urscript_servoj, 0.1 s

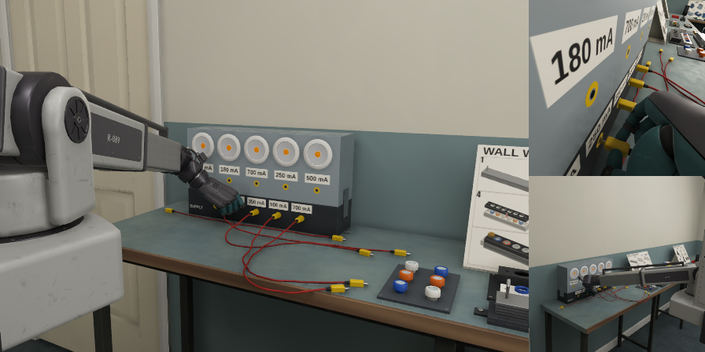R joints -29 78 253 -47 -73 134, 799 260 850, 49 7 -87, 13 -99 -1, 0, tips 18 36 104, 19 59 104, 7 33 70, -7 29 64, -17 31 56. Torso joints 672. Base. Camera -220 -567 1205, 81 56 -18, 57 -82 1
servoj([-0.5148, 1.3592, 0.253, -0.8191, -1.2798, 2.3472])
rq_move(255)
set_thumb([0.018, 0.036, 0.104])
set_index([0.019, 0.059, 0.104])
set_middle([0.007, 0.033, 0.070])
set_ring([-0.007, 0.029, 0.064])
set_little([-0.017, 0.031, 0.056])
set_torso([0.672])
set_base([0.000, 0.000, 0.0000])

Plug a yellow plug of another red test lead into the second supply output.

servoj([-0.5145, 1.3594, 0.254, -0.8190, -1.2796, 2.3461])
rq_move(254)
set_thumb([0.019, 0.046, 0.098])
set_index([0.021, 0.047, 0.097])
set_ring([-0.008, 0.029, 0.063])
set_little([-0.016, 0.031, 0.057])
set_base([0.000, 0.000, 0.0001])
